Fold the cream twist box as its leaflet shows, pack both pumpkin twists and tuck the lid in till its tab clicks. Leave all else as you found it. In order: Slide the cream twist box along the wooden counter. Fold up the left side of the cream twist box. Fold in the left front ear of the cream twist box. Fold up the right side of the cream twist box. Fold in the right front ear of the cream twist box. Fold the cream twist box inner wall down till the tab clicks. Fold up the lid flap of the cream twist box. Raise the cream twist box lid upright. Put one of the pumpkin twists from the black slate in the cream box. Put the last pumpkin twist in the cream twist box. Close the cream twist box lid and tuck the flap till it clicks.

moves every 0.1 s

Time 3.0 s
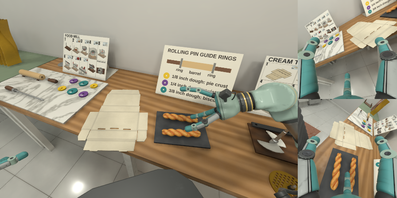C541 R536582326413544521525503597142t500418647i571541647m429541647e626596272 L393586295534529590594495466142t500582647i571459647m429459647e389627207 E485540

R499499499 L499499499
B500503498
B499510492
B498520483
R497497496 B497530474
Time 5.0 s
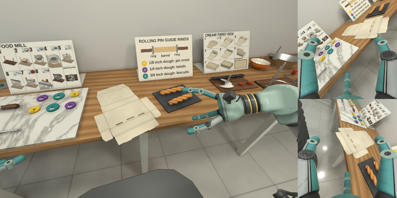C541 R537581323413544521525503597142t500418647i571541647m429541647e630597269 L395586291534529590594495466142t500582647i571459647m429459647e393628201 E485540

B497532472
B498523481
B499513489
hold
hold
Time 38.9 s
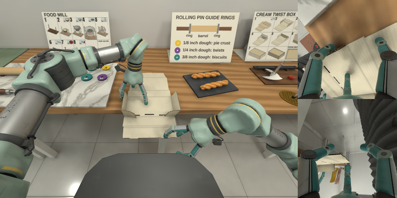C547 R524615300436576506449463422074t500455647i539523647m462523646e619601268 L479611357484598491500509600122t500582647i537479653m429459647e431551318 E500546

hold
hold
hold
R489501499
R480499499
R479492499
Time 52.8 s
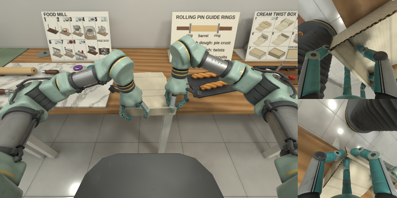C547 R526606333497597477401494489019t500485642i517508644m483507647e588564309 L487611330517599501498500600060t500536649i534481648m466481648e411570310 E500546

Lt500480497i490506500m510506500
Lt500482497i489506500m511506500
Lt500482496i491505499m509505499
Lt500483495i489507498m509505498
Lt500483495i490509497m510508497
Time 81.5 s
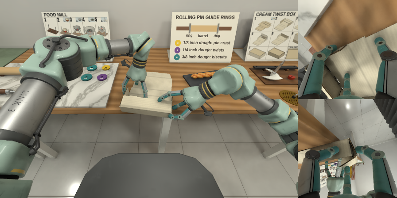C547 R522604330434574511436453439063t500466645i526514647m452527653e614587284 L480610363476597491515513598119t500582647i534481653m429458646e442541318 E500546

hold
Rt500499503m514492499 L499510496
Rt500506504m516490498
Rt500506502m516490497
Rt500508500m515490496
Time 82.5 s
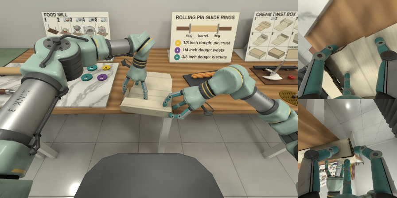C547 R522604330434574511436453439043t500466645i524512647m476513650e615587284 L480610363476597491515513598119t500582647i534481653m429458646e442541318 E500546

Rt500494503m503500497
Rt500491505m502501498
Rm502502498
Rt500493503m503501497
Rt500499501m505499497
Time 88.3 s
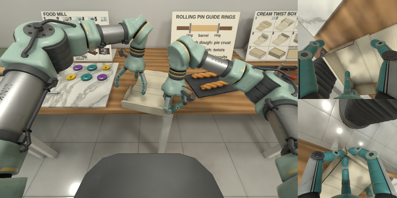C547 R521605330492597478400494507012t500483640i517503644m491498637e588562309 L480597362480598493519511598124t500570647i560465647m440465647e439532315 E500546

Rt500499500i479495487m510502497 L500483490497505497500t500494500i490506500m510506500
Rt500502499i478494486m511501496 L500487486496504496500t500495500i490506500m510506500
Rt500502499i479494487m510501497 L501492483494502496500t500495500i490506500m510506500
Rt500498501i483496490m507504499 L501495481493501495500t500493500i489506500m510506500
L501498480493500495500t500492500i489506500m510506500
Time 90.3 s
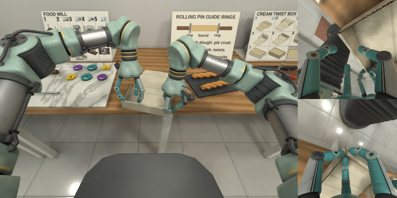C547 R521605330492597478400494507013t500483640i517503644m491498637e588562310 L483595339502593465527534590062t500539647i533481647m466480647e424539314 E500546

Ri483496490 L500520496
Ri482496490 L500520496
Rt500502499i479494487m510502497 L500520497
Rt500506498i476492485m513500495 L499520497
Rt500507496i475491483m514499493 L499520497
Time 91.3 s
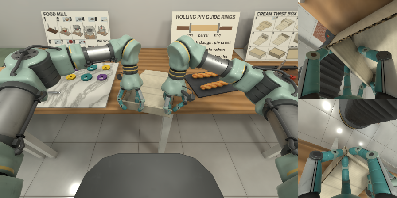C547 R521605330492597478400494507015t500480641i517504644m491498637e588562310 L483608338502593465527533590062t500539647i533481647m466480647e423547315 E500546

Rt500502499i481495488m509502498
Rt500504498i478493486m511501496
Rt500507497i475492483m514499493
Rt500505498i476492484m514499494
Rt500497502i482496490m507503499
Rm507504500
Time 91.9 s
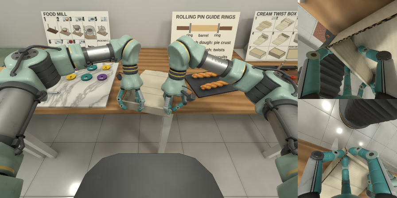C547 R521605330492597478400494507014t500481641i517503644m491498637e588562310 L483608338502593464527534590062t500539647i533481647m466480647e423547315 E500546

Rm507503499
Rt500499500
Rt500503498i479494487m510501497
Rt500506497i477492485m513500495
Rt500507497i475492483m514499493
Rt500501500i479494488m510502497
Rt500496501i483496490m507504499 Lt500490500i491505500m509505500
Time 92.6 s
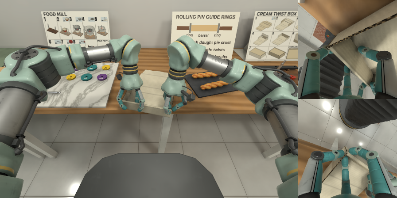C547 R521605330492597478400494507013t500483640i517503644m491498637e588562310 L483608338502593464527534590062t500539647i533481647m466480647e423547315 E500546

Lt500492504i492505502m508504502
Rt500501500i480495488m509502498 Lt500487501i492505501m508504502
Rt500500501i483496491m507504500 Lt500484499i491505500m509505501
Rt500502499i480495488m509502497 Lt500481496i490506499m510506499
Rt500504498i477493485m512501495 L499501497499500500500t500481495i489507498
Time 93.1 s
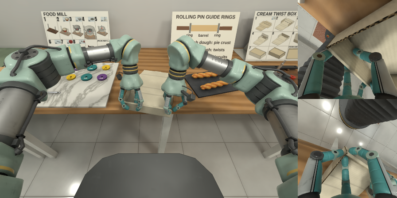C547 R521605330492597478400494507014t500481641i517503644m491498637e588562310 L483608338503594465527533590037t500525649i523484648m478486648e423547315 E500546

Rt500506497i475492483m514499493 Lt500481494i490508497m509506497
Lt500481494m510509496
Ri474493483 Lt500483494i493510497
Li494510498
Li495510498m508509496
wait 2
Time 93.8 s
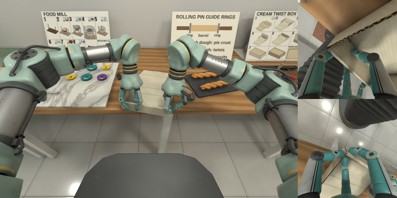C547 R521605330492597478400494507013t500483640i517503644m492497637e588562310 L483608338503594465527533590033t500522649i521484649m480486648e422547315 E500546

Rt500502499i486496493m507499497
Rt500499500i499500500m501500500
Ri501501500m499501500
Rt500497500i502502500m497502501
Rt500497501i502502500m496502501
Rt500489503i510508501m487509505
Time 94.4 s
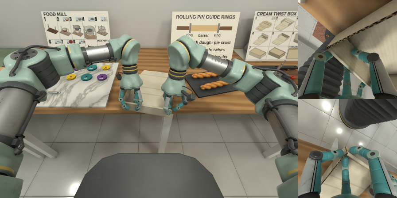C547 R521605330492597478400494508018t500480641i520504644m490499638e588562310 L482608338503594465527533590033t500522649i521484649m480486648e422547315 E500546

Rt500483504i517514501m481515507
Rt500486504i514514501m482516507
Rt500491503i507509501m487512505
Rt500496502m492508503
hold
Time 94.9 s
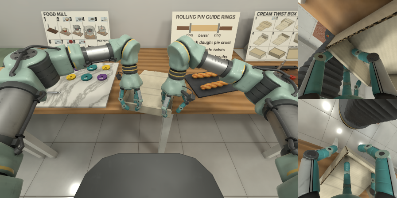C547 R521605330492597478400494508058t500462646i534519646m469517646e588562310 L482608338503594465527533590033t500522649i521484649m480486648e422547315 E500546

hold
Rt500499500
Rm499501500
R500490498
R500470498i500501500
R500462498501489503500 L500501497501501500500
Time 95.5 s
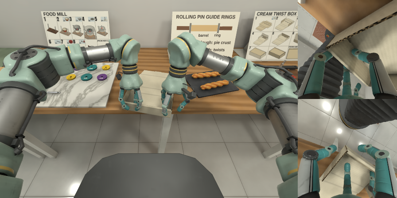C547 R521601330492597478400494507062t500461646i534519646m466519647e588560310 L482608338503594465527533590033t500522649i521484649m480486648e422547315 E500546

R499469498502471507500 L500501496504501499500
R499485497504452511500 L500500496507501499500
R499496498505441513500 L500500496509500498500
R499500498505436514500 L500500497508500498500
R499500498505435514500 L500500497
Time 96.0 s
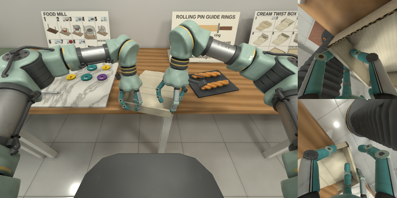C547 R521595330492597478419481444062t500461646i534520646m466519647e588551310 L482608338505597474528523593029t500519649i521486649m481486648e419547314 E500546

R499500498505435515500
R500500498505435515500 L500500498501500500500
R497500498504446514500e495499502
R492500498501465513500 Le509506503
R486499499498484511500
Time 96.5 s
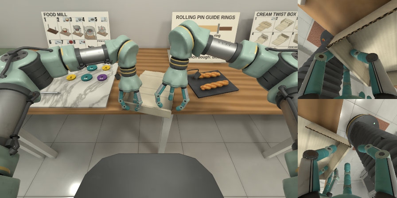C547 R520595330490597477481475405062t500461646i534520646m466519647e589547309 L482608338505597476528522594029t500518648i521486649m481486648e418547314 E500546

R482500499496496510500 Lt500488495
R481499500495501510500
R481499499495502510500
R485499499496502508500
R490500498497501505500
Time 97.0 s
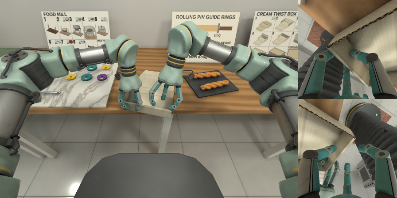C547 R513594330478593471485467407062t500461646i534520646m466519647e586552310 L482608338505597476528522593029t500518648i521486649m481486648e418548314 E500546

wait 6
R500501497
hold
hold
hold
R498518496500502500500
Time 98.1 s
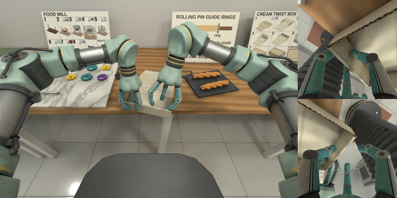C547 R512594330477593470485466407062t500461646i534520646m466519647e586553311 L482608338505597476528522593029t500518648i521486649m481486648e418548314 E500546

R496533494500503500500
R496539493500503500500
R498532495
R499523496
R500518497
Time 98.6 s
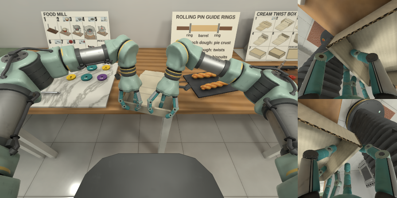C547 R511606329476593471482466408062t500461646i534520646m466519647e587561310 L482608338505597476528522593029t500518648i521486649m481486648e418548314 E500546

R499513497
hold
hold
hold
Ri491494500m509495500
Rt500512500i493496502m508496501
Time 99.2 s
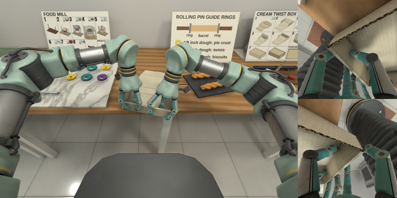C547 R511608329476593471482467407060t500461646i533519646m467519647e587563310 L482608338505597476528522593029t500519648i521486649m481486648e418548314 E500546

Rt500510503i493496502m508495502
Ri492495500m509495500
Rt500503502i490494499m510494499
Rt500504500i491495498
Ri490494498
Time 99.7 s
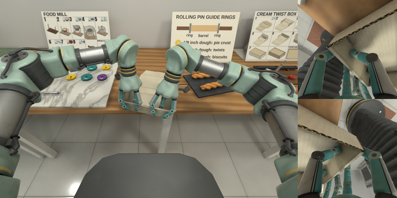C547 R511608329476593471482467407034t500471649i520512647m481511647e587563310 L482608338505597476528522593029t500518648i521486649m481486648e418548314 E500546

Ri490494498m503498499
Ri491493498m504498499
Ri492491498m505497499
Ri494491497m505496498
Ri497491497
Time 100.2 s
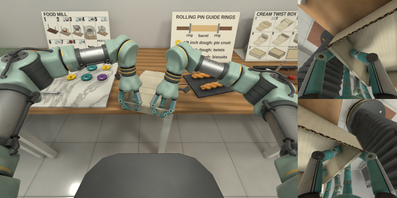C547 R511608329476593471482467407026t500471649i513509647m485509647e587563310 L482608338505597476528522593028t500518648i521486649m481486648e418548314 E500546

hold
hold
Rt500516498i488493495m510494497
Rt500517497
Ri489492495
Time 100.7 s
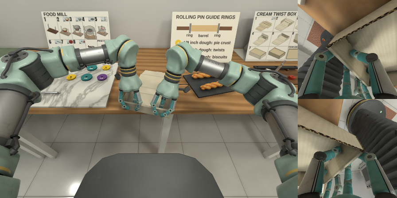C547 R511608329476593472482467407020t500474650i510509646m489509647e587563310 L482608338505597476528522593027t500517648i521486649m482487648e418548314 E500546

Ri493491496m505493497
Rt500511497i496491497m503493498
Ri498491497m501493498
Ri499491498m501494499 L501501498
hold
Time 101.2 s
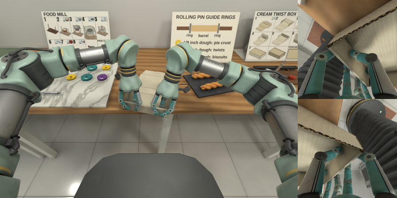C547 R511608329476593472482467407018t500475650i510508646m489508647e587563310 L482608338505597476528522593025t500516648i520487649m482487648e418548314 E500546

hold
hold
hold
hold
R500501498501500500500
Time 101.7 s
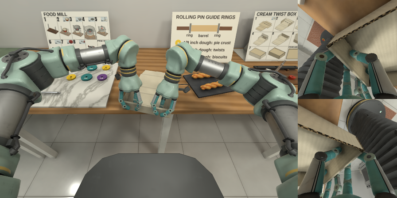C547 R511608329476593472482467407018t500475650i510508646m489507647e587563310 L482608338505597476528522593025t500516647i520487649m482487648e418548314 E500546

R499500498503500500500
R499500498505500499500
R499500497506500499500
R499500497506500498500
R499500497506500499500
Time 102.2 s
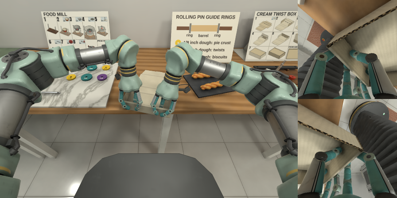C547 R511608329477595478481474405017t500475650i510507646m489507647e588563309 L482608338505597476528522593025t500516647i520488648m482488647e418548314 E500546

hold
hold
hold
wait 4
Lt500479490i490507498m507507499
Lt500478489
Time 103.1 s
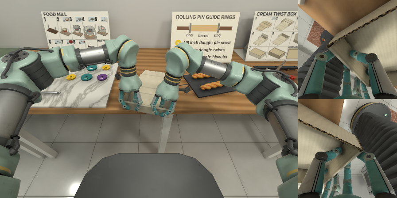C547 R511608329477595481481476405016t500476650i510507646m489507647e588562309 L482608338505597476528522593024t500515647i520487649m482488648e418548314 E500546

Lt500480490i491507498m507507499
Rt500510497i496494497 Lt500484491i494510497m506509498
Rt500510497i494494496 Lt500486492i496510498m505509498
Rt500511497i493493496 Li497510498m504509498
Rt500512497i492493496 Lt500487493i498509498m503508498
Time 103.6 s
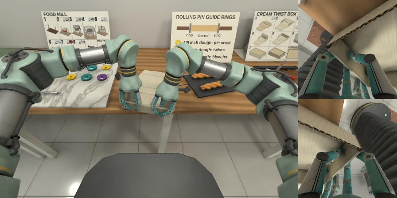C547 R511608329477595481481476405013t500479650i509505646m490506646e588562309 L482608338505597476528522593018t500510646i517487649m485488649e418548314 E500546

Rt500512497m501496499
Rt500511497i492493496
hold
hold
hold
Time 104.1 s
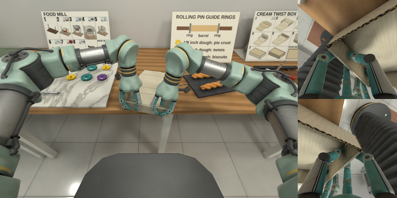C547 R511608329477595481481476405010t500481650i507506646m489506647e588562309 L482608338505597476528522593018t500510646i517488649m485488649e418548314 E500546

R502500502499497500500 L501500499499498500500
R504500507498494500500 L503501501498495500500
R505501512496492500500 L504501502496492501500
R506501514496490500500 L505502503496490501500
R506502515495490500500 L505501504495490501500
